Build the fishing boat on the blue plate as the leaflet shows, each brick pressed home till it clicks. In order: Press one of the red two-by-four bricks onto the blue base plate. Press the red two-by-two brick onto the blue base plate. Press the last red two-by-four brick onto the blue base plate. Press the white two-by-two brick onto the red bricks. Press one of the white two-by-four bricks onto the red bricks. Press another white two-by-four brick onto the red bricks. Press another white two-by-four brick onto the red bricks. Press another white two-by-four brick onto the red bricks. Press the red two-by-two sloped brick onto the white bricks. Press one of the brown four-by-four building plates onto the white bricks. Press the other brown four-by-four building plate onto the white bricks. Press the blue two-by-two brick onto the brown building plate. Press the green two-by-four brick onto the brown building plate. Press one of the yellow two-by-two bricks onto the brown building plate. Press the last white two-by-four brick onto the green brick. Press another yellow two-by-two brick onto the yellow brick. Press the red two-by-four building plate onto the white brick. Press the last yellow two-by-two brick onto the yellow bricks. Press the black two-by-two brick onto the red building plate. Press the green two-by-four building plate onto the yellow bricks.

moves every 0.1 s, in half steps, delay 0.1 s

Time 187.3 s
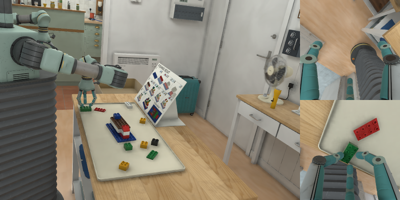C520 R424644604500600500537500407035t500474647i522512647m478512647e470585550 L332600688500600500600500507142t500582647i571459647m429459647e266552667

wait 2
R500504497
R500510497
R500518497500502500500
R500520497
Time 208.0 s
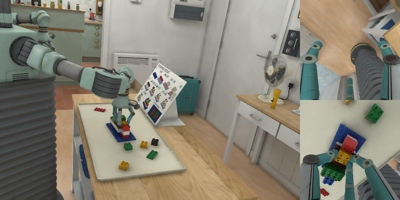C520 R479639541500600499410499456018t500459645i505501647m495501647e470570473 L332600688500600500600500507142t500582647i571459647m429459647e266552667

R502498499500500500500t500498500i502501500m498501500
R500498500t500497500i503501499m497501499
R500492500t500492501i510505500m490505500
R500476503t500484501i523513500m474515499
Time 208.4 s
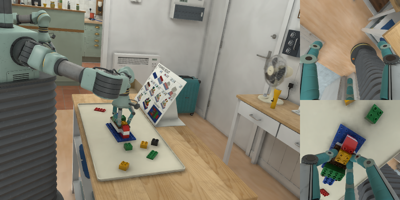C520 R479639541499600498410499456025t500456646i508504647m492503647e470570473 L332600688500600500600500507142t500582647i571459647m429459647e266552667

R499456511t500481501i532519500m466521499
R496444537t500488500m474516499
R496442568t500497500m486509500
R497452601t500503500
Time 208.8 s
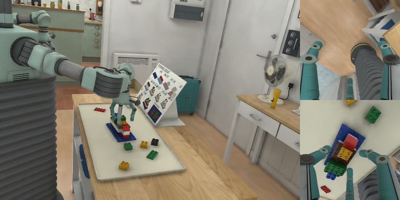C520 R479633543500600498410499456080t500438647i535519647m463521646e471569474 L332600688500600500600500507142t500582647i571459647m429459647e266552667

R497464623t500505500
R497476636500502500500t500506500
R496484640t500507500
R496490640502502499500t500507500
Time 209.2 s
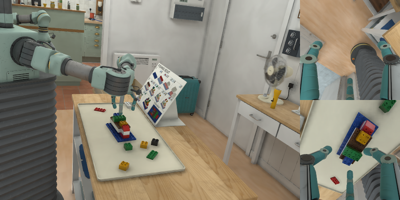C520 R479627561499600498410498456085t500442647i541523647m459524647e477571492 L332600688500600500600500507142t500582647i571459647m429459647e266552667

R496492640t500507500
R496496640t500506500
R496500640503502500500
R496504640
